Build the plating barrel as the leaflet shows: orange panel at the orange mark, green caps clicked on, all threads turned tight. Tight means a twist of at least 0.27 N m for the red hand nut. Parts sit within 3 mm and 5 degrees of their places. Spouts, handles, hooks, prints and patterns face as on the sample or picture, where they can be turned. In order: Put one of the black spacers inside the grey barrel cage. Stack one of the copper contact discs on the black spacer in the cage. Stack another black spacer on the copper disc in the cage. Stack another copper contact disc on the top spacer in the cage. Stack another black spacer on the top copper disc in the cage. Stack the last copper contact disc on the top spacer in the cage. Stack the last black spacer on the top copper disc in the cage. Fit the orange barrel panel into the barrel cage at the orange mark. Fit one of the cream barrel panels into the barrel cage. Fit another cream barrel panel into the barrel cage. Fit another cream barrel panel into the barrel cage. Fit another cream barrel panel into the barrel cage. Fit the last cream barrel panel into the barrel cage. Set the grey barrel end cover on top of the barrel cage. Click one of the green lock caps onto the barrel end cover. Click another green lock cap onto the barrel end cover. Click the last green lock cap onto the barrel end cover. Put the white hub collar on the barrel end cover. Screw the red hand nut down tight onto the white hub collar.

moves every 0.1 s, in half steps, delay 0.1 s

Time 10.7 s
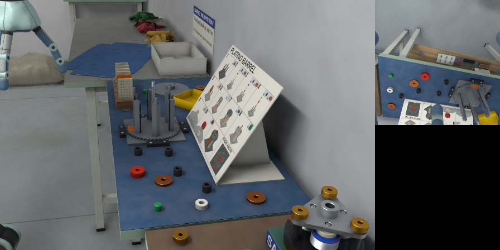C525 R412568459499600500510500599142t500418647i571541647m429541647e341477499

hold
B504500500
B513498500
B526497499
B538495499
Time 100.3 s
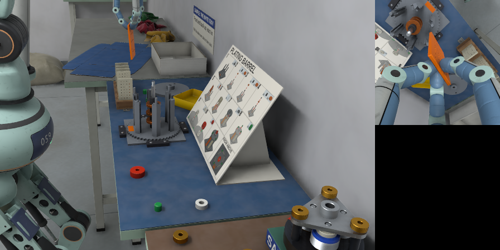C525 R462560541499600501451499587001t500493646i510506647m494502646e379473528

R512590452499470498500
R510586463497476500500
R508566480497486500500
R503542493499496498500
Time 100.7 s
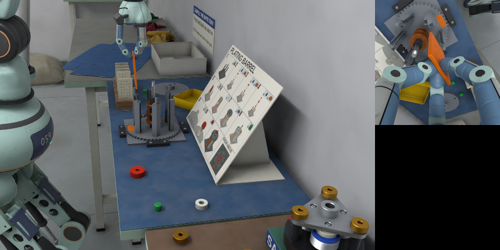C525 R464579531499600500434499575001t500493646i510506647m494503646e388474529

R497520500
hold
hold
hold
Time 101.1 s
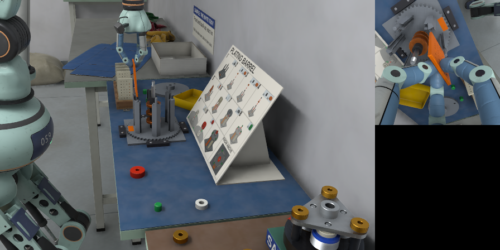C525 R464583531500600500434500575001t500493646i510506647m494503646e390474529

R506508501497498507500
R507514503494496512500
R506518501496498508500
R503522500
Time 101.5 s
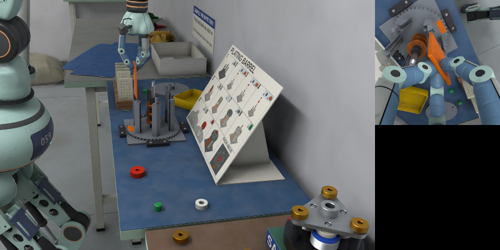C525 R465585531495600498433498574001t500493646i510506647m494503646e394475529

R500534500
R500546500
R500560500500500500500
R500572500
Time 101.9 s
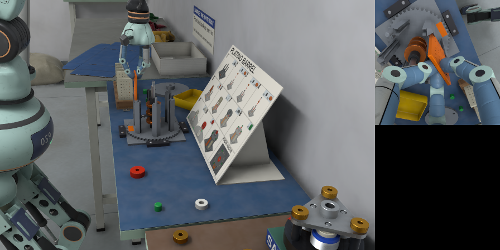C525 R465593531494600498433498574001t500493646i510506647m494503646e399477529

R500572500i478485483m519494488
R500568500
R502550499
R502530499
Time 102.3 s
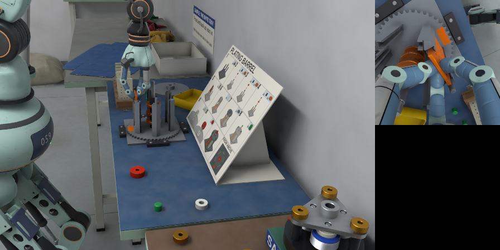C525 R465608531494600498433498574001t500493646i510506647m494503646e410480530

hold
R501504502
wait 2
Rt500511494i482488488m514495492
R501498502t500504498i494496497m505498498
Rt500499500i501500500m499500500
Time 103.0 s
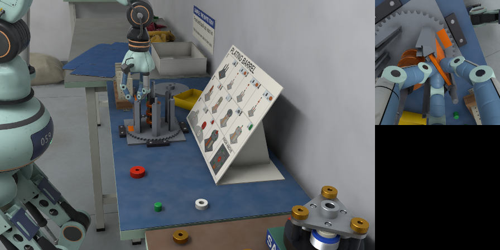C525 R465611531494600498433498574001t500493646i510506647m494503646e413481530

R502498499t500497500i502501500m497502500
R502488499t500495499i504502499m496503499
R500474500t500491500i507504499m492505500
R498448504500504500500i507504499m492505501
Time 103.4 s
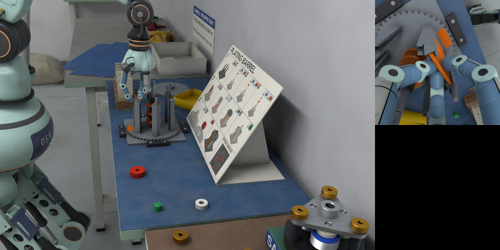C525 R465610531494600498433498574007t500490646i513508648m491504646e412481530

R495426514500510500500t500494501i503502500m494504501
R487424539502518499500i499500500
R480436564502522499500i498499500
R474462583502524499500
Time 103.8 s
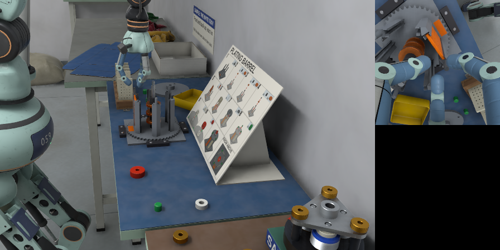C525 R464596535495600498439498579022t500482647i518510647m484509647e401477530

R472486597500526497500
R469508601502526496500
R469522601503524498500
R470534598502524499500
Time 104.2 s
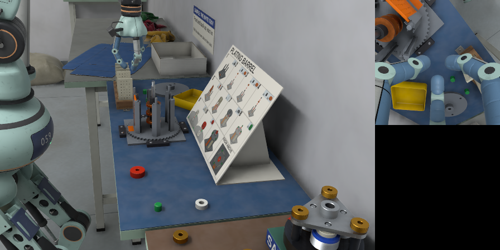C525 R458591555498600499454500589022t500481647i517510647m484509647e395475531

R472542594502526499500
R475546585503524498500
R478548572503520498500
R485540548502514499500
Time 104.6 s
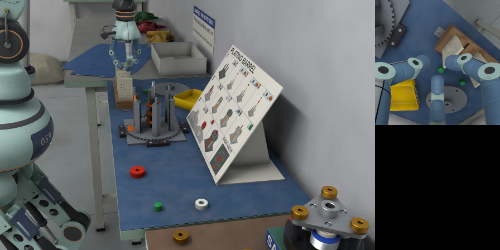C525 R452599575499600499471500596022t500481647i517510647m484509647e401477537

R492530526502510499500
R496516508
hold
R502502499
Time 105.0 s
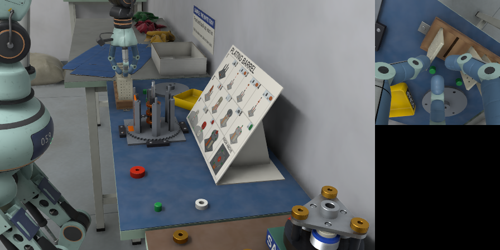C525 R449606582500600500479500598022t500481647i517510647m484509647e405479542

hold
hold
hold
R498512497500502500500
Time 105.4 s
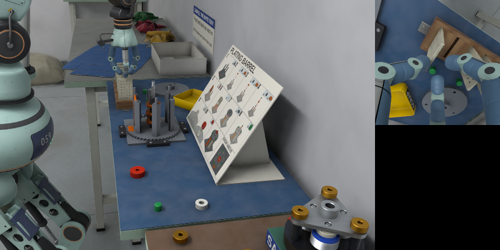C525 R450606581500600500479500598022t500481647i517510647m484509647e405479542

R498524494
R499530496
R500526497
R499516498
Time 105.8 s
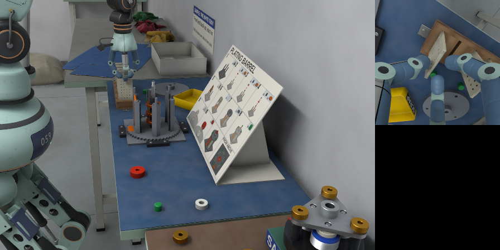C525 R449610581500600500480500598022t500481647i517510647m484509647e408480544

hold
hold
hold
Rt500505500i496497500m504497500
hold
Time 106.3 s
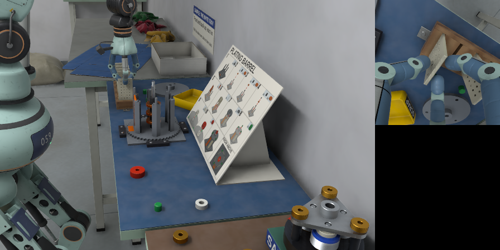C525 R449612580500600500480500598022t500481647i517510647m484509647e409481545

Rt500505500i495497500m504497500
Rt500505500i495497500m505497500
Rt500505500i495498500m505498500
Rt500503500i495497500m505498500
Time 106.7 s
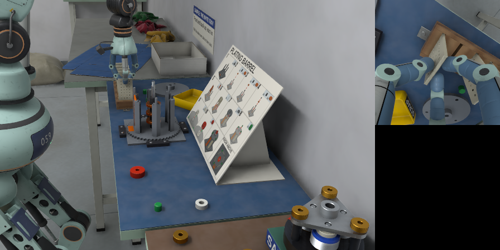C525 R449612580500600500480500598011t500487647i512507647m488507647e409481545

Rt500500499i494497499m501500499
Rt500499499i494496499
Rt500505498i495497497m505497497
Rt500512495i490493493m512492493
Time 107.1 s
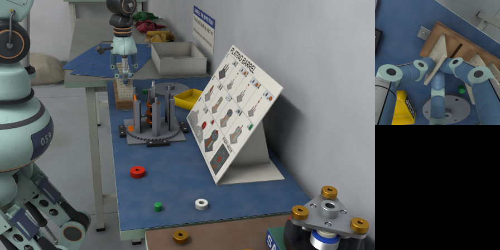C525 R449612580500600500480500598007t500487647i508505648m490506647e409481545

Rt500518491i484489487m519488488
Rt500518490i482487486m519488487
R500494500m517488488
R500482500
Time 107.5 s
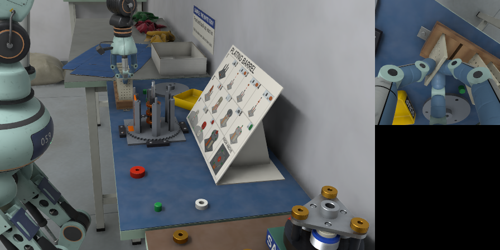C525 R449612580500600500480500598001t500489646i506505646m494505645e409481545

R502462499
R504436495500498500500
R509420481500492500500
R521416465500486500500
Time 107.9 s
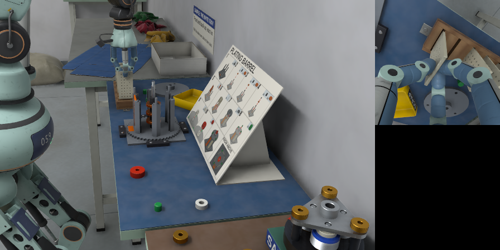C525 R450604580500600500479500598001t500489646i506505646m494505645e403478541

R531420451500484500500
R537424441498484501500i484487487m516487488
R540430436498482501500
R542436432498482501500
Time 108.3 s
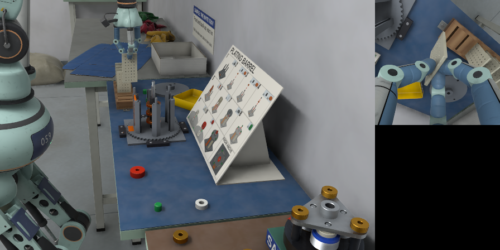C525 R456586570500600501468500595001t500489646i506505646m494505645e394475532

R543442430497484500500
R548446426499484498500
R548452423499482498500
R549458420497482500500
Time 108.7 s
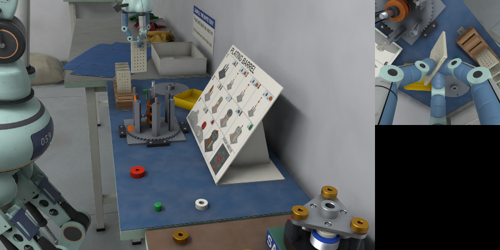C525 R466572555500600501456499590001t500489647i506504646m494504645e390474530

R552468418497482500500i485486488m515486488
R553480417498484501500
R552502418498484501500
R548530423499482498500
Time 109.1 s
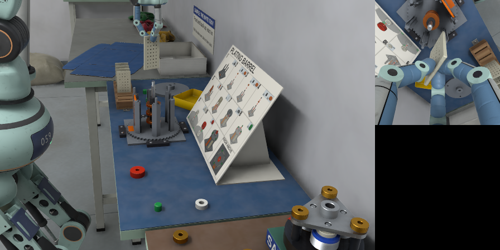C525 R477565537499600501445499583001t500489647i506504646m494504645e395475530

R538556440499484498500
R524574465497488500500
R509570486497492500500
R503550498499496498500
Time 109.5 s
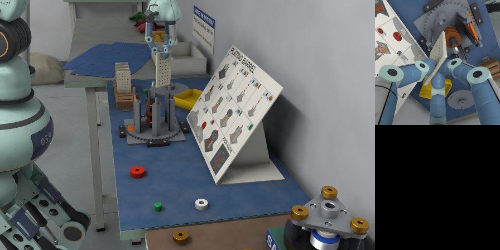C525 R485576524499600501435499576001t500489647i506504646m494504645e406479528

R500526500
R498510501i486486488m514485488
hold
hold
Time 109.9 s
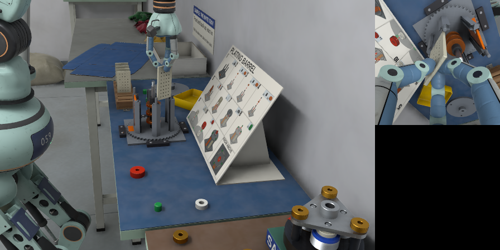C525 R485583524500600500434500575001t500489647i506504646m494504645e409480528

hold
R501506502498502497500
R500512503495502494500
R497516502
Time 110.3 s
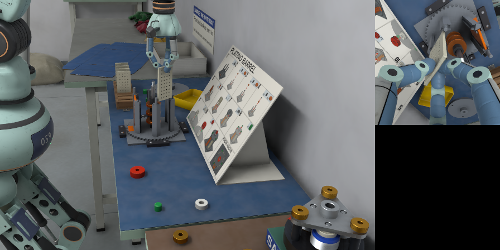C525 R486584524501600499435502576001t500489647i506504646m494504645e408480528

R498522501497500500500
R502534499t500518490i487486489
R502548499
R500562500
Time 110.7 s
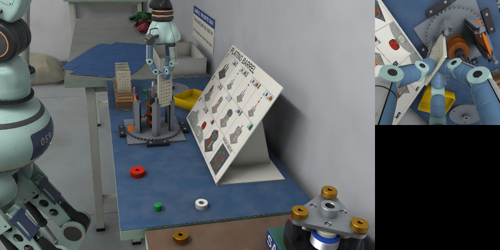C525 R485590524502600497435504576001t500489647i506504646m494504645e410480528

R500568500
R500572500
R500566500
R500550500m513484488
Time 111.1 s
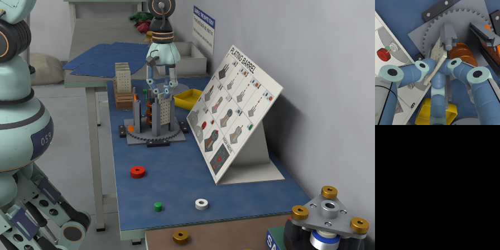C525 R485605524502600497435503576001t500489647i506504646m494504645e418484528

R502528499
R502512499i488486490m511485489
hold
hold
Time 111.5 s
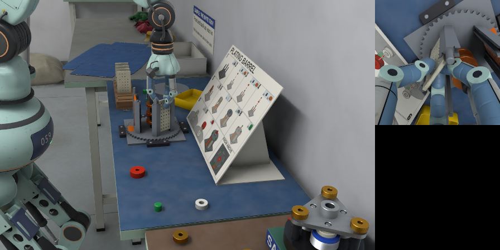C525 R485611524502600497435503576000t500489647i506504646m495504645e422487528

hold
Rt500510495i494493495m506493495
R502496499t500499500i499500500m501500500
Rt500498500i502501500m498501500
R500496500t500496500i504501500m496502500
R500488500t500492499i508504499m492503500
R500476500i509504500m490504501
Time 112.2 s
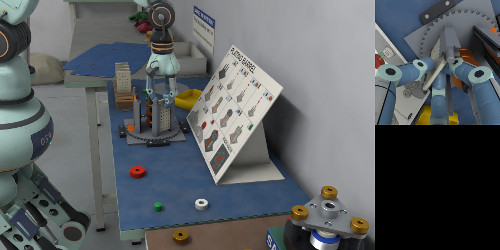C525 R485610524502600497435504576006t500486647i508506646m493506645e422486528

R500452500t500497499
R500428500i504502501
R498410501t500501500
R493410510500502500500
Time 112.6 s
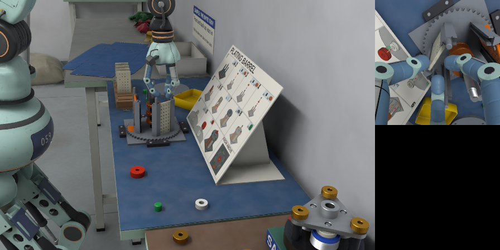C525 R486600524503600497435504576022t500480646i516509646m484509646e416483528

R479434540500508500500
R463468571501512502500
R455490587501514502500
R454502590503516500500
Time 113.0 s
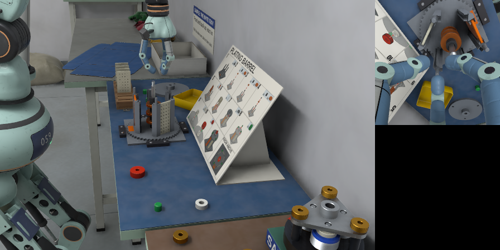C525 R481586532502600497439504579022t500481646i517510647m484510646e405478530

R454508590504518502500
R456512589502516503500
R454516590501516502500
R454518590503516500500
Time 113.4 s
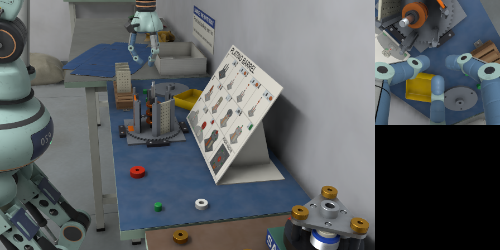C525 R471587552501600497449503586022t500481646i517510647m484510646e400477532

R454520590504516502500
R456522589504516502500
R456524586503516500500
R455528587503518500500
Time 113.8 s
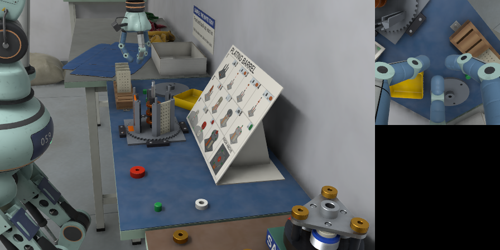C525 R460591571501600498460502592022t500481646i517510647m484510646e400477536

R455532587504518502500
R457536583504516502500
R462538574503514500500
R469540562503512500500
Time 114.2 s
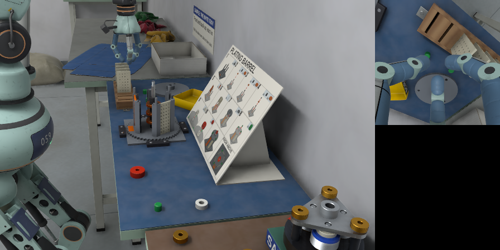C525 R450598590501600499472501596022t500481646i517510647m484510646e403479543

R479536540504510502500
R491528519
R497514507501502502500
R498504501
